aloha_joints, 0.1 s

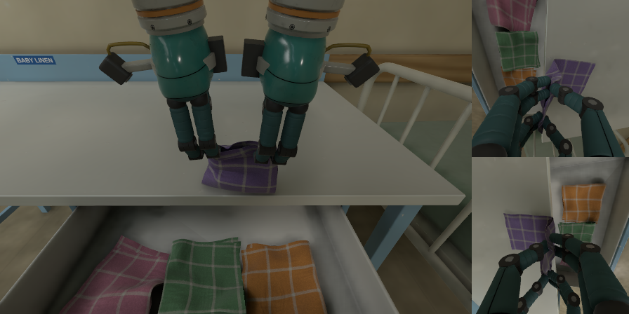R joints 83 42 -74 107 -107 80 84, 443 -43 902, 19 8 -98, -98 2 -18, 0, tips 0 -6 143, 12 6 145, -12 7 145. L joints 96 44 -91 105 -99 65 85, 454 41 904, 18 -10 -98, 98 2 18, 0, tips 0 8 143, 12 -8 145, -12 -8 145. Torso joints 484. Base. Head 0 34. Camera 197 0 1058, 83 0 -56, 0 -100 0
[1.679, 0.764, -1.581, 1.832, -1.727, 1.135, 1.477, 0.00, 0.000, 0.008, 0.143, 0.012, -0.008, 0.145, -0.012, -0.008, 0.145, 1.452, 0.733, -1.299, 1.867, -1.876, 1.395, 1.464, 0.00, 0.000, -0.006, 0.143, 0.012, 0.006, 0.145, -0.012, 0.007, 0.145, 0.484, 0.000, 0.000, 0.000, 0.000, 0.599]

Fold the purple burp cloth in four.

[1.677, 0.769, -1.587, 1.851, -1.750, 1.131, 1.495, 0.00, 0.000, 0.004, 0.141, 0.012, -0.004, 0.144, -0.012, -0.004, 0.143, 1.450, 0.734, -1.302, 1.876, -1.884, 1.395, 1.470, 0.00, 0.000, -0.001, 0.141, 0.012, 0.002, 0.143, -0.012, 0.002, 0.143, 0.484, 0.000, 0.000, 0.000, 0.000, 0.599]
